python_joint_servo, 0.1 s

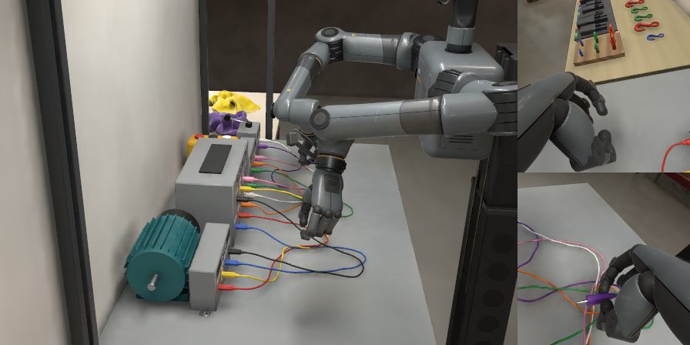R joints 85 39 -92 97 -86 101 46, 415 -88 121, 33 -16 -93, -80 -57 -18, 0, tips 14 34 107, 25 54 109, 6 45 63, -14 43 56. L joints 106 122 -116 123 -115 82 -42, 410 471 203, 37 -6 -93, 29 -94 17, 10, tips 17 -28 108, 26 -65 109, 6 -44 75, -13 -41 67. Torso joints 729. Base. Camera 388 1640 847, 9 -91 -40, -99 -11 1
right.servo_j([1.483, 0.678, -1.612, 1.685, -1.496, 1.763, 0.802])
right.gripper.move(0.000)
right.move_thumb(0.014, 0.034, 0.107)
right.move_index(0.025, 0.054, 0.109)
right.move_middle(0.006, 0.045, 0.063)
right.move_ring(-0.014, 0.043, 0.056)
left.servo_j([1.849, 2.121, -2.029, 2.150, -2.014, 1.430, -0.728])
left.gripper.move(0.010)
left.move_thumb(0.017, -0.028, 0.108)
left.move_index(0.026, -0.065, 0.109)
left.move_middle(0.006, -0.044, 0.075)
left.move_ring(-0.013, -0.041, 0.067)
torso.move(0.729)
base.move(0.000, 0.000, 0.000)

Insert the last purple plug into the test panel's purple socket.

right.servo_j([1.531, 0.604, -1.624, 1.616, -1.601, 1.746, 0.532])
right.move_thumb(0.020, 0.051, 0.099)
right.move_index(0.024, 0.039, 0.099)
right.move_ring(-0.014, 0.043, 0.057)
left.move_thumb(0.017, -0.027, 0.108)
left.move_index(0.025, -0.065, 0.109)
left.move_middle(0.006, -0.043, 0.075)
